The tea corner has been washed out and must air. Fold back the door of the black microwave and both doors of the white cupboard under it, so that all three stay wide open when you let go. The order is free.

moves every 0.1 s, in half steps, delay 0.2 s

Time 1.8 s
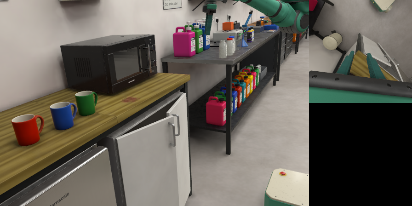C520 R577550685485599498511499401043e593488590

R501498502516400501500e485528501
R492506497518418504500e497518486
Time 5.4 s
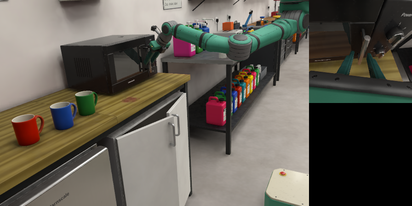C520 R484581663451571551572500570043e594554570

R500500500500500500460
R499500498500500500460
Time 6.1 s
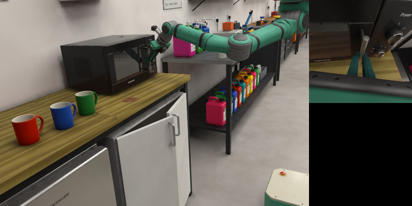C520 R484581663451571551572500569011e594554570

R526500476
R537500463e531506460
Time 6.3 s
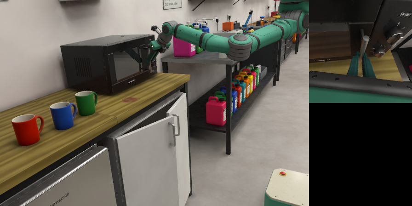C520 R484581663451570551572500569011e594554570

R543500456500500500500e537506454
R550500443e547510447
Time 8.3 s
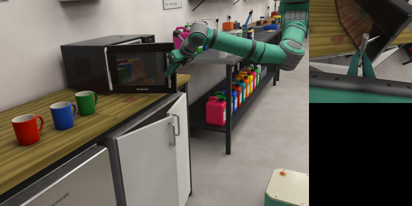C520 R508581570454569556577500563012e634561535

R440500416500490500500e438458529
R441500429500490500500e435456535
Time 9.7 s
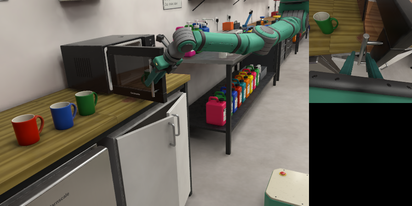C520 R489581543449568553572500569036e611545548

R515502486
R531506468
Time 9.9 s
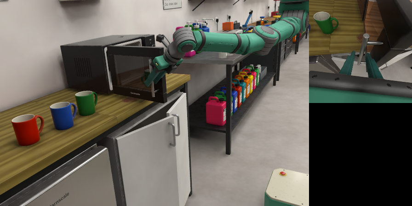C520 R489581543449568553572500569036e611545548

R549510450
R560520445
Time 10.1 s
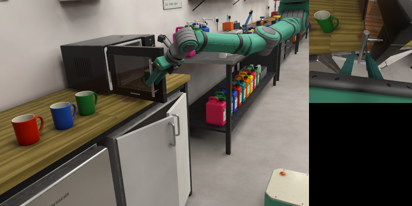C520 R491581541449568553572500569036e612546547

R566538453499500498500e563532461
R568558470499498498500e574550460
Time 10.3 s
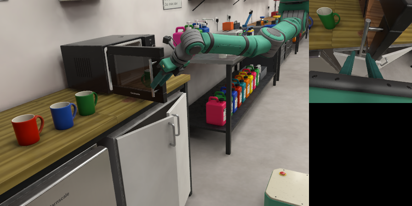C520 R497583535449568553572500569036e616547544

R563574488e579568466
R555588506e572576479
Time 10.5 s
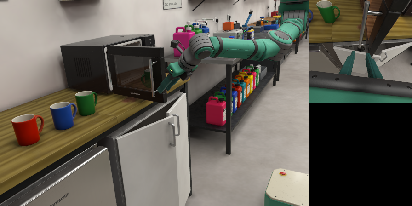C520 R504588530449568552572500570036e623551540

R546594519498500501500e564576490
R540596529e555574499
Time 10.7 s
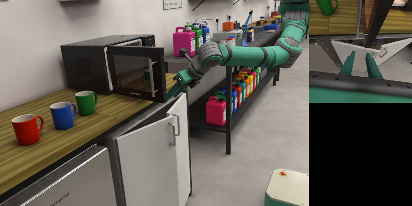C520 R511597530449568552571500570036e632558536

R533596535499498498500e547572505
R532596536e544568511
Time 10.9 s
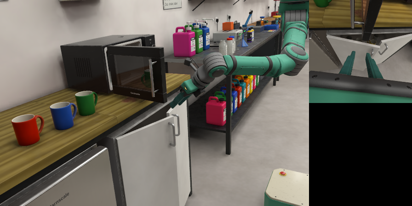C520 R515607533448569551571501570036e639567535

R522596543e535564516
R514594554e523560522
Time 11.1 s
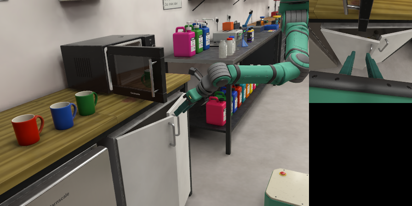C520 R519618535448569550570501571036e645575535

R506594560499500498500e515558526
R497592560e506554529
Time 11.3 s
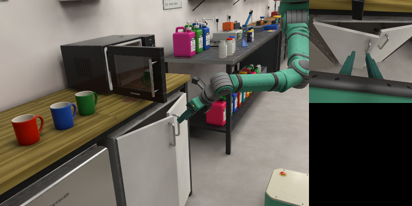C520 R522629540448569550570501571036e649582537

R487588558e496546531
R477580557e481536532
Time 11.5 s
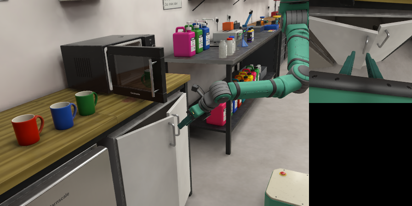C520 R522639547449570550570501571036e651588539

R464568552e464524532
R458556546
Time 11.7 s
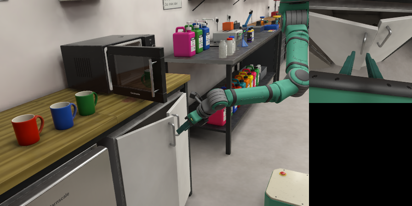C520 R520649554449570550570501571036e651594543

R463542537
R472532528
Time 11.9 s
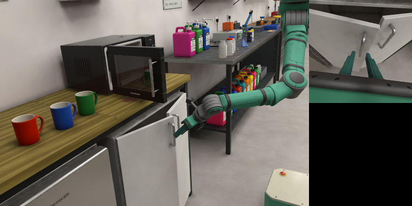C520 R516656559449570550570500571036e647597547

R480520519
R489510510
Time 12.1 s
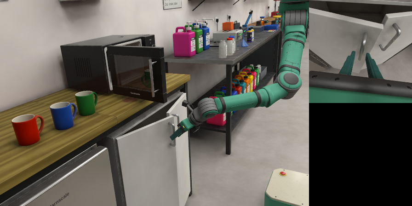C520 R512660563449570550570500571036e643598550

hold
hold
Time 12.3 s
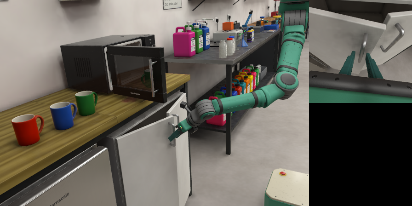C520 R510662565449570550570500571036e640599551

R499500498
R500500500502500499500
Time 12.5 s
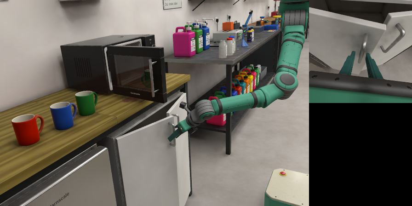C520 R510662565449570550570501571036e640599552

hold
R500498500500500500500
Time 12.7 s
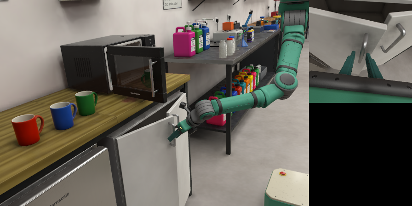C520 R510662565449570550570500571036e640599552

R500500500
R499500498500500500464
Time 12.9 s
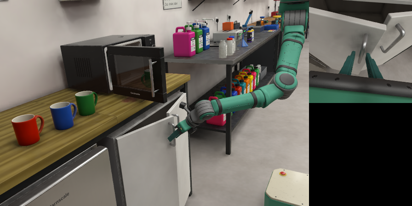C520 R510662566449570551570500571036e639599552

hold
R501500497
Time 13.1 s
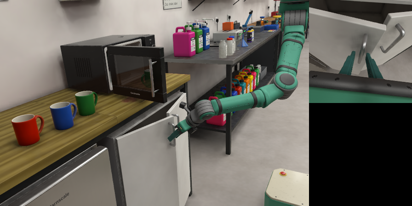C520 R510662566449570550570500571036e640599552

hold
R499500498
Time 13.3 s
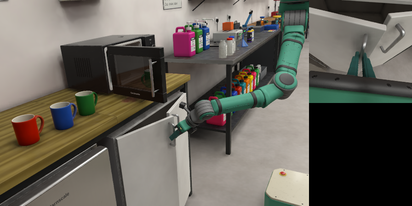C520 R510662565449570551570500571011e639599552

R501498493500498500500
R507498483500496500500
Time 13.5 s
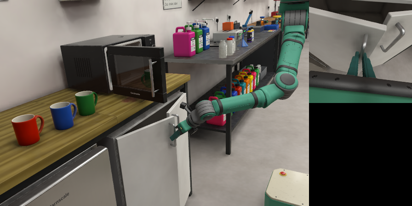C520 R510662565449570551570500571012e640599552

R519498461500492500500
R528498441500488500500e535498480
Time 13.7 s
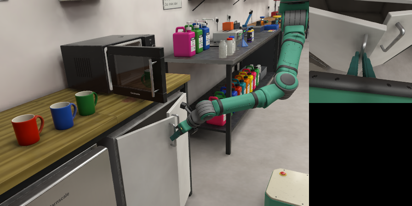C520 R511662564449570550570500571012e640599552

R534498417500484500500
R534498404500480500500
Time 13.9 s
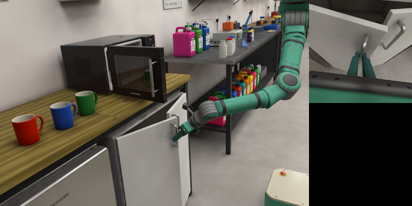C520 R513662560447569549568500573012e642599551

R530498395500476500500
R521498391500474500500
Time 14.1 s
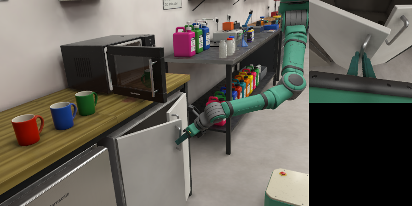C520 R517662550444569546564501577012e647599549

R514498387502472499500e514484484
R506498389502470499500e505480484
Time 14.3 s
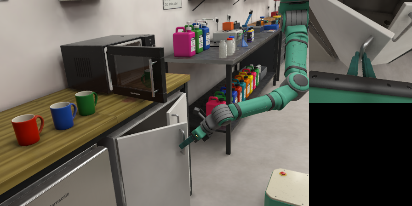C520 R521662539441569541557501582012e651600547

R499498393501468497500
R496498403501470497500
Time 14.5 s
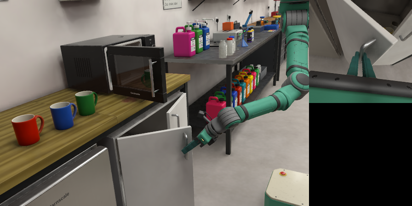C520 R522662527436569535549501587012e653598546

R492498419501474497500
R493498434502478499500
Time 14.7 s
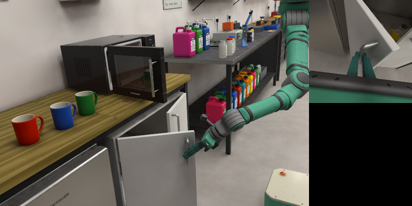C520 R521662516433569528539501592012e652597545

R494498454502484499500
R498498470501490497500
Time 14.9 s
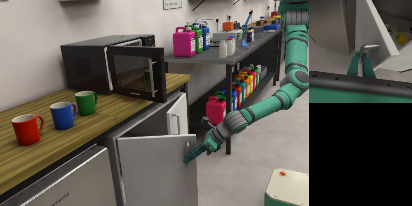C520 R520662508431569522531501595012e650595544

R499498485
hold
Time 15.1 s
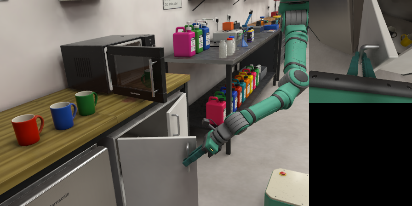C520 R520662504430569519527501596012e648594544

R502498499502498499500
R503498501
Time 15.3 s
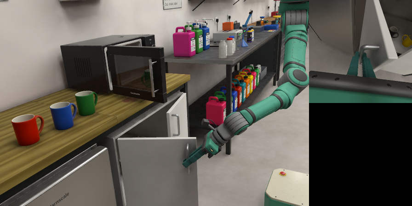C520 R519662502430569518526501597012e647593544

hold
R503498501502500499524
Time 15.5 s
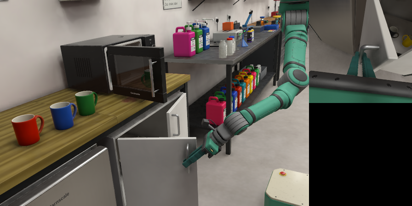C520 R519662502430569518525501597012e647593544

hold
hold
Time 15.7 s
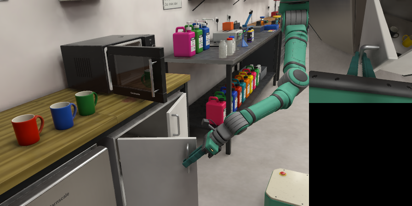C520 R519662502430569517525501597017e647593544

hold
R501500502
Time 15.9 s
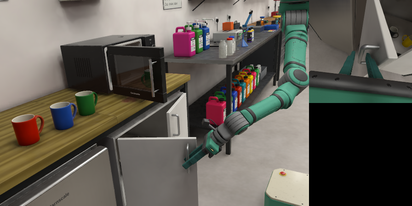C520 R520662502430569518525500597036e648593544

R511496499
R524492494e530500489
R546484488
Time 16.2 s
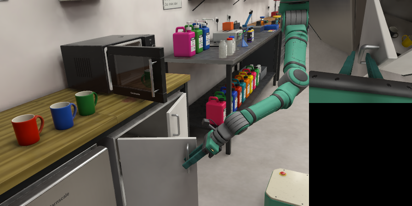C520 R520662502430569518525500597036e648593544

R566476484
R579472496502496499500
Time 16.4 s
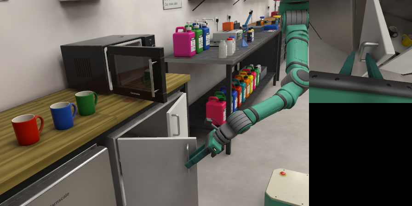C520 R523661502430569518525501597036e651593543

R576468513501492497500
R564466542501488497500e603526504
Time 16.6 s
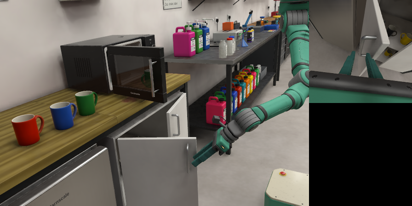C520 R531658500430569517524500597036e659595541

R546466573501484497500e594530513
R519470591502480499500e566536525
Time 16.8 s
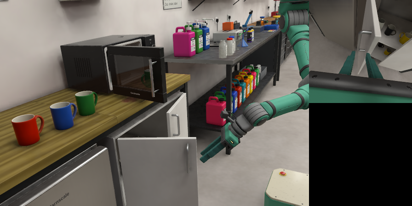C520 R539654502430570514520500598036e670598541

R494480598502476499500
R467486589502472499500
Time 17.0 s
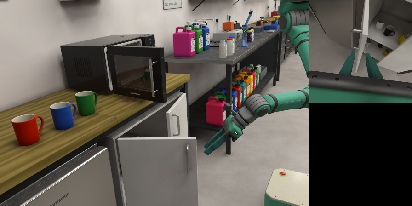C520 R544650511430570509514500599036e681601542

R444488576500470500500
R424490554499470503500
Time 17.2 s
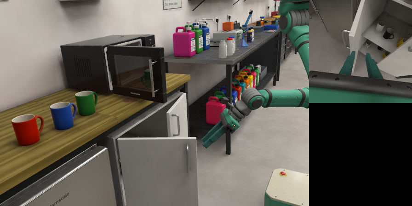C520 R542648522429571503503500600036e685606546

R413492528499470503500
R425494498499476503500e426498509
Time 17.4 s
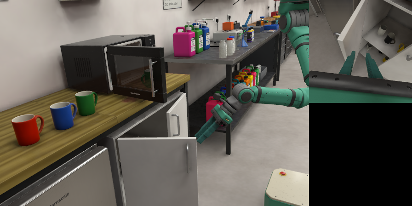C520 R535647529429570494492500600036e682610550

R442496474499482503500e445486497
R465496462499488503500
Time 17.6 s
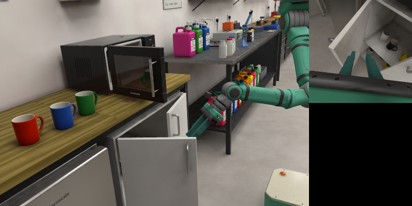C520 R525647532430570487482500598036e673612553

R483498466
R490500471500498500500
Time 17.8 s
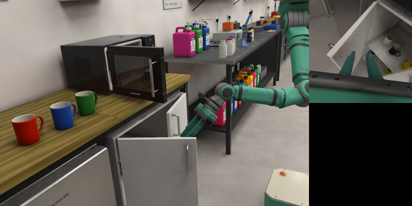C520 R520646528430569482475500597036e666611552

R491500469500496500500
R489500456499494503500
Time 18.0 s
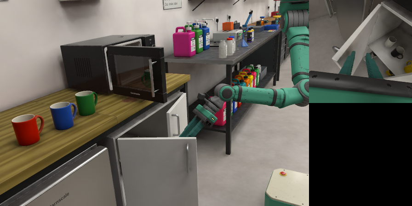C520 R519646523430569481474500597036e664609551

R486500442499492503500
R485500436498492501500e478476484
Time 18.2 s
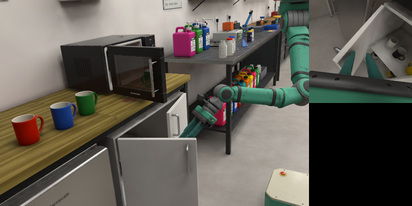C520 R518646520430569480472500596036e663608551

R483498432498492501500e476472483
R481498436499490503500e471474488
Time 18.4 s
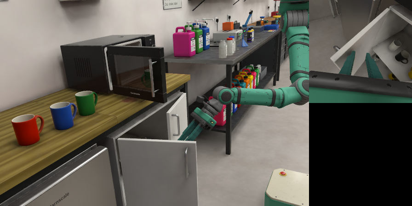C520 R516646514430568478470500595036e661607550

R480500438499490503500
R480500443499492503500
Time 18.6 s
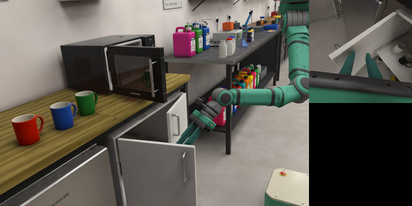C520 R514646506431568476467500594036e658604548

R478500448498492501500
R477498455498492501500
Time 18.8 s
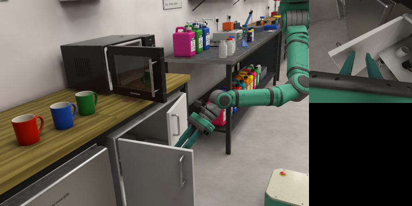C520 R512646500431567473464500593036e655601547

R476498461498494501500
R477500464498494501500
